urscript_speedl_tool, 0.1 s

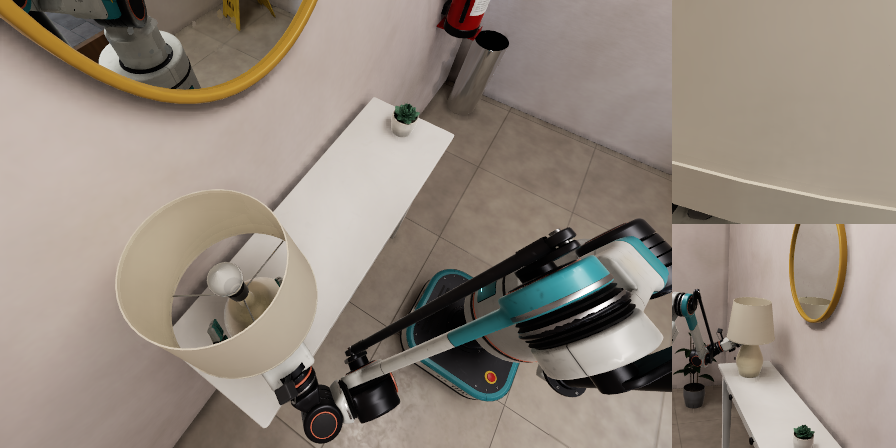R -147 534 118, -52 -49 70, 80 0 60, 120. Camera 1572, 2 89 45, 100 -2 0

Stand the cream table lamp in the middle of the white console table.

speedl(in_tool([0.002, 0.001, 0.003, -0.04, -0.02, 0.06]), a=5)
rq_move(85)
